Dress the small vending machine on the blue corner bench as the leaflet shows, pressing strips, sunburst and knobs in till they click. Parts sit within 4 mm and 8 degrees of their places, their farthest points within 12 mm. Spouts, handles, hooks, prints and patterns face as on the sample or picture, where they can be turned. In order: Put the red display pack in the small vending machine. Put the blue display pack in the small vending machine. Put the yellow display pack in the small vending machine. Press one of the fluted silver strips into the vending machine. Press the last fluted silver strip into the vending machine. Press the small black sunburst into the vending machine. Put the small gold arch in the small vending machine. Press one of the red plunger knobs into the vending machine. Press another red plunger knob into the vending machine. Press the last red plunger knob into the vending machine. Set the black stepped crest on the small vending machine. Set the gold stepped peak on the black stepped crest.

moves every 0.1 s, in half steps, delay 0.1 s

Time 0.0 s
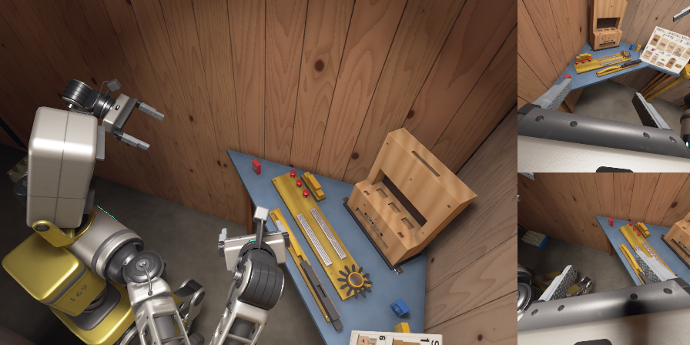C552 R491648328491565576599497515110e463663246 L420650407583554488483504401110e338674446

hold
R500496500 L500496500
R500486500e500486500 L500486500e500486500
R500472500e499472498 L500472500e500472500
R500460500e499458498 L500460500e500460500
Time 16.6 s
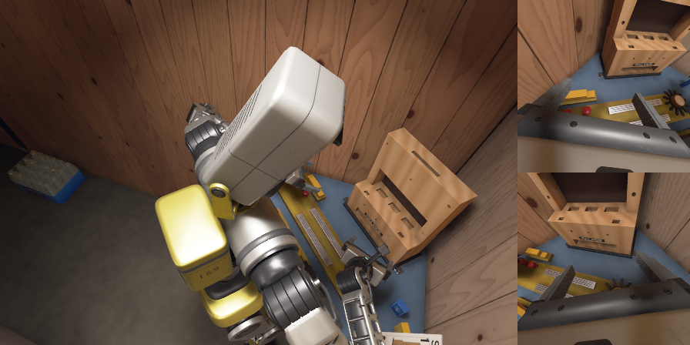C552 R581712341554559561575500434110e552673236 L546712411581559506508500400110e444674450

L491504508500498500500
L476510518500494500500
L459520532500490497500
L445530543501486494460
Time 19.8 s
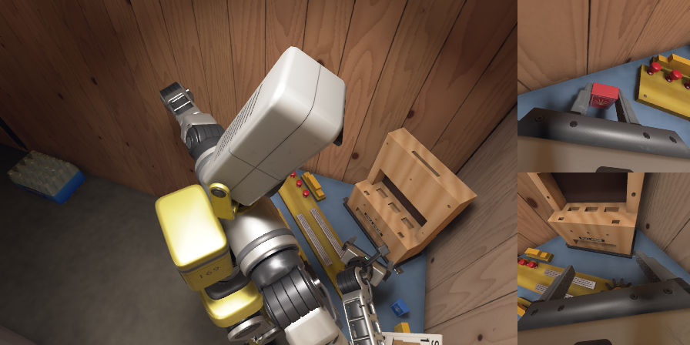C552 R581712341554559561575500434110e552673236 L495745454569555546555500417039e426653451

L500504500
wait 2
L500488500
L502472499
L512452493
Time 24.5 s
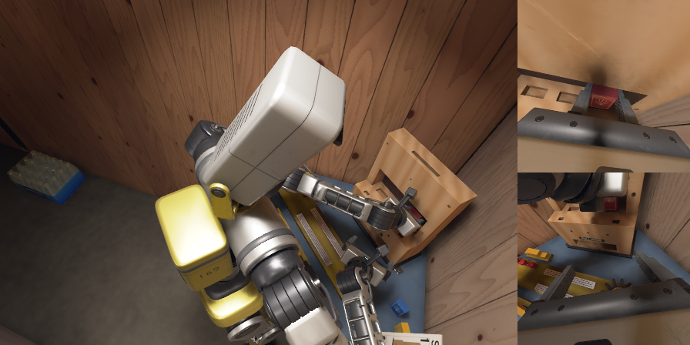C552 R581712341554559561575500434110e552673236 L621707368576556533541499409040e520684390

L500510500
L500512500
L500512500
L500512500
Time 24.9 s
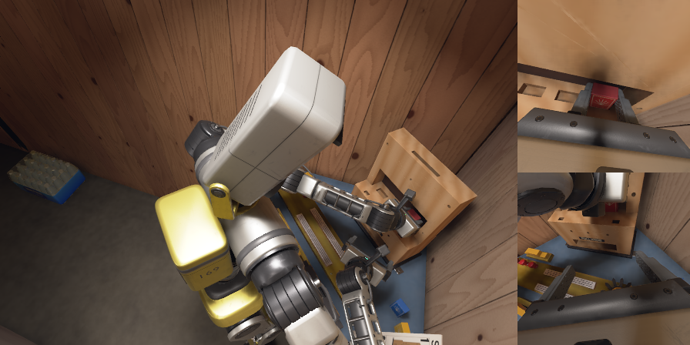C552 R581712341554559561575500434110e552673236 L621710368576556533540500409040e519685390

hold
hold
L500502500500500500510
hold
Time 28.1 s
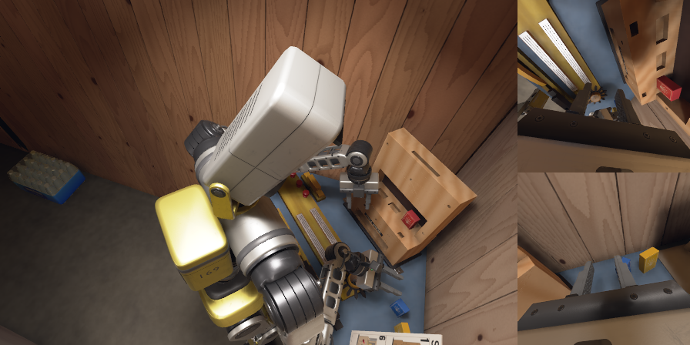C552 R602728319586536464460506409038e526710272 L575707376518595476595477481044e507692411

R500506490507530518500 L436542514472476507500e418526555
R500508487510530518500 L431550508474474506500e405534539
R501508489511530517500e497504552 L430556501474472506500
R503508487511530517500e490502560 L434558495475470508500
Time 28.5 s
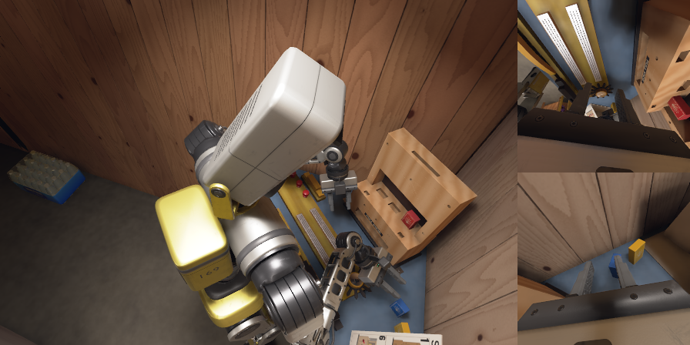C552 R602729316569551448438504422038e527712285 L560717379519589458598481506044e484700422

R501512486512530518500e489500561 L437556490476470509500
R503516485512528518500e492498559 L442550486475472510500
R506516485513526515500e496496555 L453540484476476509500
R507516486513524513500e500494550 L462532485479478509500
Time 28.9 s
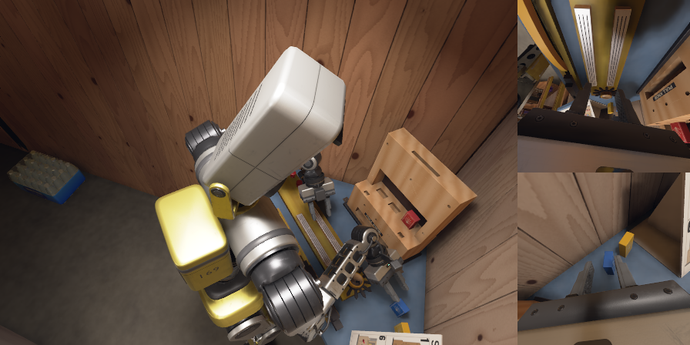C552 R602732313551562441424502435038e525712295 L548727377524582449596490527044e469705420

R505514488510518510500e504494533 L473522489484484508500
R504512492508512506500 L482512491488490505500
L492506496494496502500
R502502499501502502500
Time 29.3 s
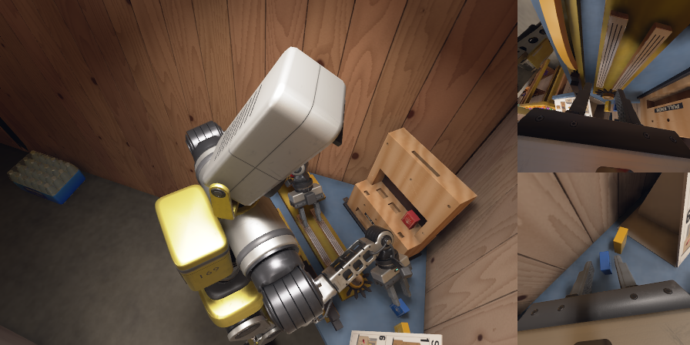C552 R603735311538570440415500447038e526711302 L542732375526577442592499540044e458707417

hold
hold
R505508496499502498500
R506518492499504498500
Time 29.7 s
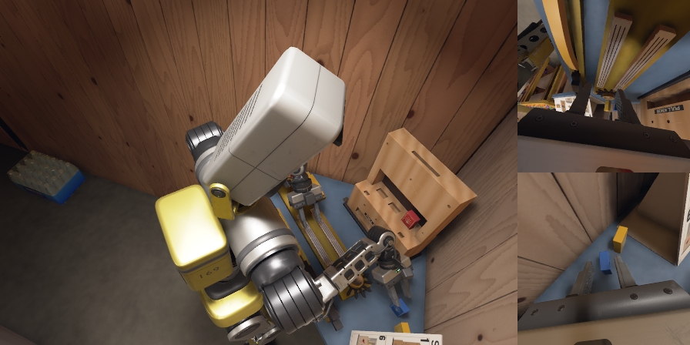C552 R604735311537571440415500447038e526711302 L542732374526577441592500540044e458707417

R508526488500504500500
R508532488500504500500
R507534486500506500500
R505532488502506499500
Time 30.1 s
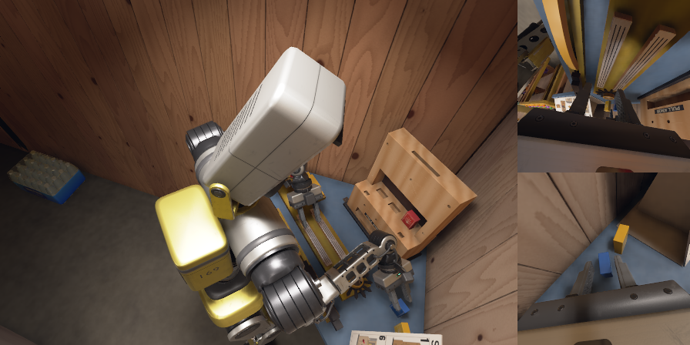C552 R605740308535571438413500450038e527710302 L542732374526577441592500540044e458707417

R504524489502504499500
R502518493500502500480
R502510496500502500500
R502504499
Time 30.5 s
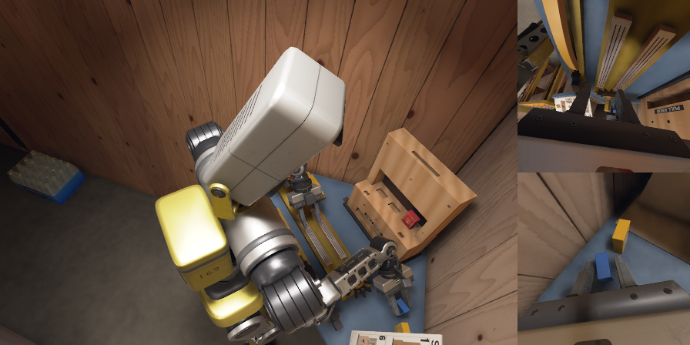C552 R606746306534571438412500453033e527710301 L542732374526577441592500540044e458707417

hold
R500502500
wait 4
R500494500
R500486500
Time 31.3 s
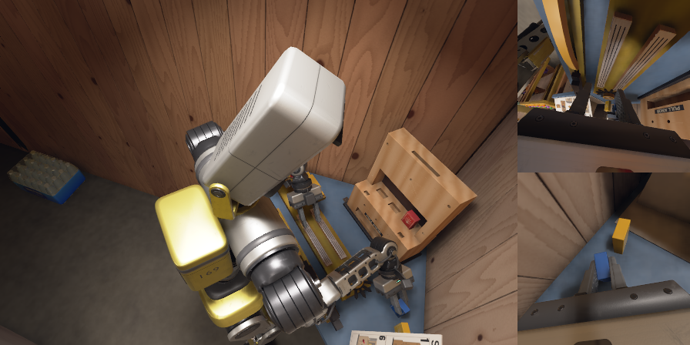C552 R606746306533571438412500453020e528710301 L542732374526577441592500540044e458707417

R500484500
R498486501498498501500
R497484503497494505500
R491480505495490509500
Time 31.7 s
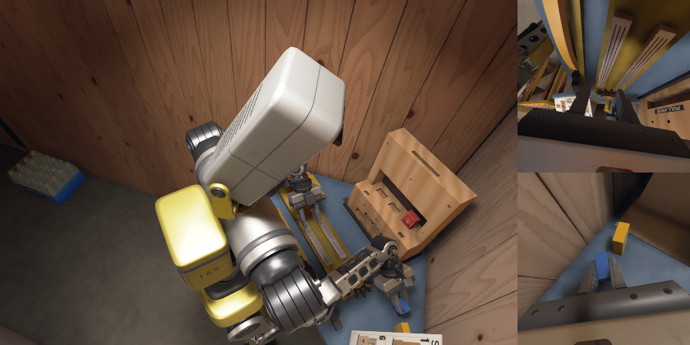C552 R606743306533571438412500453020e528710301 L542732374526577441592500540044e458707417

R486474514492488512500
R483472527492484512500
R486478546495482507500
R489488559498482501500
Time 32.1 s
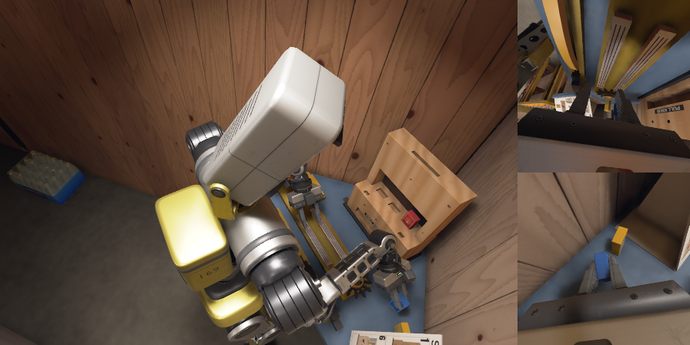C552 R604738309534570437417491445020e528710302 L542732374526577441592500540044e458707417

R493504570503480495500e498498507
R496516573508478491500e499500498
R498526564508478491500
R500528550508480494500
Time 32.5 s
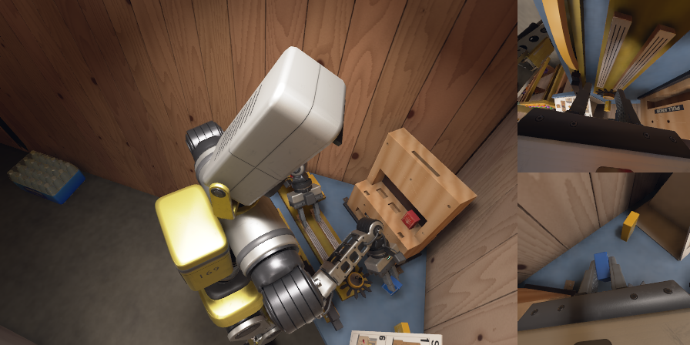C552 R602738323544570444426494433020e527710303 L542732374526577441592500540044e458707417

R501524533506486495500
R501518520505490496500
R500514510
R501512502
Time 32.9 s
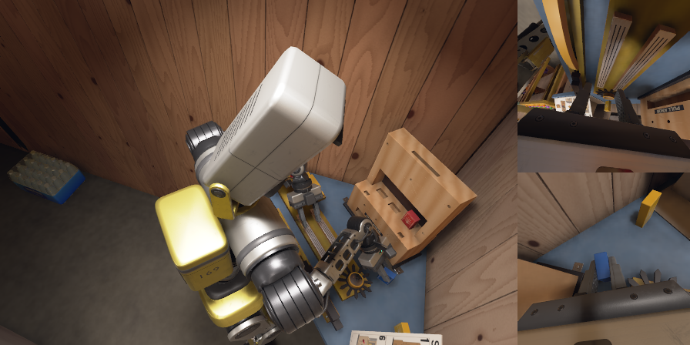C552 R602743331553570452433500425020e525710303 L542732374526577441592500540044e458707417

R502510499
R500508500
hold
R500500500
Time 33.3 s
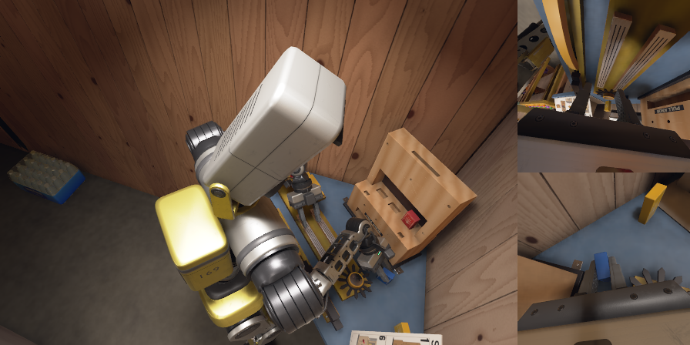C552 R602745331553570453434500425020e525710303 L542732374526577441592500540044e458707417

R500498500500498500500
hold
hold
R500500500500500500510
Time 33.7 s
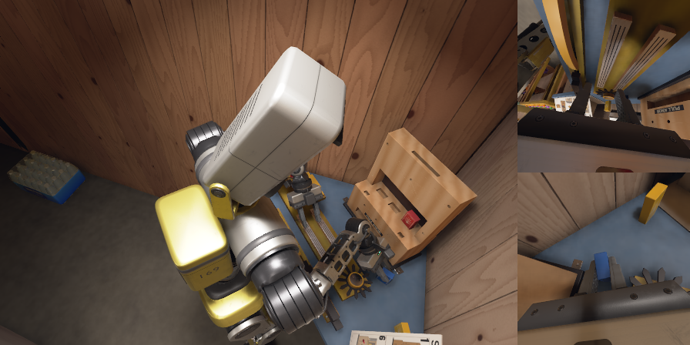C552 R602745332554570453435500424020e525711303 L542732374526577441592500540044e458707417

hold
hold
hold
hold
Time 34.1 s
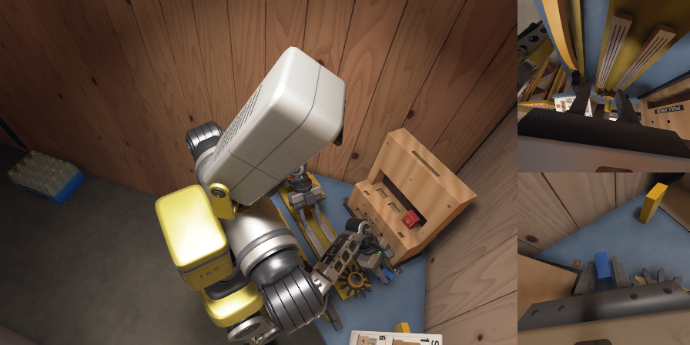C552 R602745332554570453435500424030e525711303 L542732374526577441592500540044e458707417

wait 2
R492490506e504500499
R485480513e504498502
R483476517e501498504
R484478516e504500502
